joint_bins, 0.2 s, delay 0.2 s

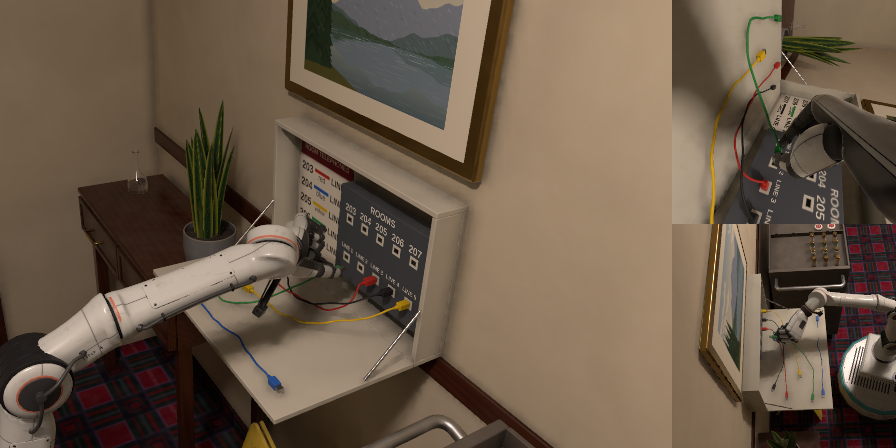R joints -17 3 76 31 61 -139, 655 322 115, 82 23 -52, -28 96 0, 1, tips 21 50 176, 23 79 178, 9 64 89, -15 61 80, -31 60 72. Torso joints 189. Base. Camera 298 -845 821, 27 86 -44, 96 -26 7

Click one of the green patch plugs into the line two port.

130 135 121 130 132 123 0 128 128 128 128 128 128 128 128 128 128 128 128 128 128 128 128 128 128 128
